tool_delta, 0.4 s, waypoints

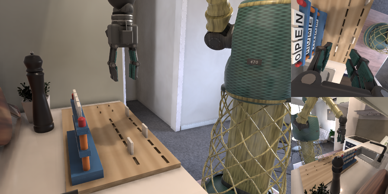R -69 118 624, 0 100 0, 92 0 39, 50. Base. Camera 381, 0 30 95, 100 0 0

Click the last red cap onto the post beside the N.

done
